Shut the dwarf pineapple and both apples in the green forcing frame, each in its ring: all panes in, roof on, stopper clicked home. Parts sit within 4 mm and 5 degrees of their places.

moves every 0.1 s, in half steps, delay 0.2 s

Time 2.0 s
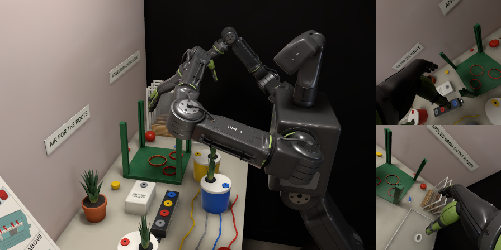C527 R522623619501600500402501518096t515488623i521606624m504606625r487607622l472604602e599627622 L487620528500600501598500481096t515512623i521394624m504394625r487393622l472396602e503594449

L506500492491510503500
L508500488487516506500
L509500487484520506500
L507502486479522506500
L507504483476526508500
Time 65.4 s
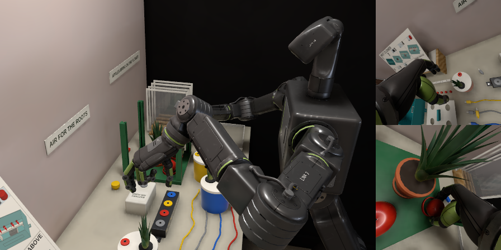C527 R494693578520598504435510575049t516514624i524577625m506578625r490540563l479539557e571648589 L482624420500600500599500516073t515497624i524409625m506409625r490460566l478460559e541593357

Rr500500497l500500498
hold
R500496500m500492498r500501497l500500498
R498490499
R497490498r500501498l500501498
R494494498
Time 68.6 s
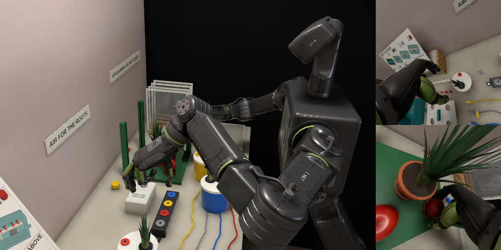C527 R492693578520598504435510575071t515503624i524590625m506590625r490540566l478539560e570648588 L482624420500600500599500516073t515497624i524409625m506409625r490460566l478460559e541593357

R496436509502506504500e486474510
R490432527503514507500t500501500
R479434546506522509500
R473434559508528513500t500512500i500487500m500488500
R471436562509530516500t500512500
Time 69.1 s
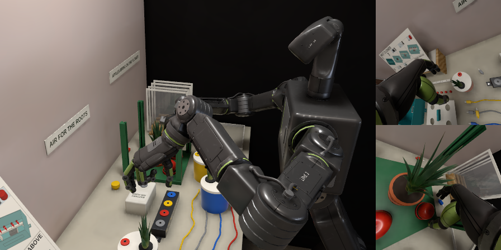C527 R491680581517598504439507579071t515503624i524590625m506590625r490540566l478539560e567643590 L482625420500600500599500516073t515497624i524409625m506409625r490460566l478460559e541594357

R475434560509530516500t500511500i500488500m500488500
R477430559508530517500t500510500i500488500m500488500
R483428558508530517500t500509500i500489500m500488500
R490428556507528519500t500509500i500495500m500495500
R494430556507526522500t500503500i500496500m500496500
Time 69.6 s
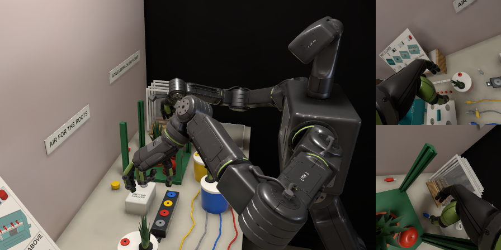C527 R482662597505600508462494593043t515517625i524575625m506575626r490540566l478539560e561636590 L482624420500600500599500516073t515497624i524409625m506409625r490460566l478460559e541593357

R499434559507528522500t500504500e496470509
R505440561506528521500t500502499m500497499
R507446562505526522500t500508498i499496499m500495498r500500498l501500498
R505454565506526523500t500501500i499500500m500499500r500500501l501500500
R504462567506526523500i500501500m500501501r500500501
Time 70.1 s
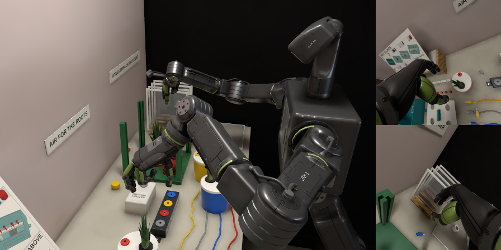C527 R480644613490598515490484598026t515526624i524566625m506567625r490540566l478539560e559628592 L482624420500600500599500516073t515497624i524409625m506409625r490460566l478460559e541593357

R502468566506524521500t500498501r500500501l500500501
R500476562506522521500
R500488550504520515500
R500500536502514511500
R498504521503508507500
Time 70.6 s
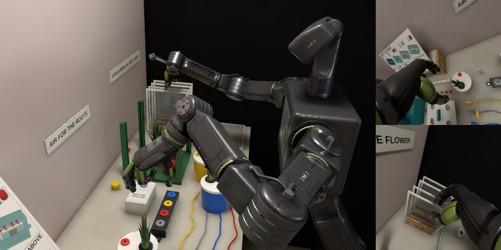C527 R479635632474594523517481597025t515527624i524567625m506566626r490540566l479539560e559625593 L482624420500600500599500516073t515497624i524409625m506409625r490460566l478460559e541593357

hold
R503498499
hold
R503498499
hold
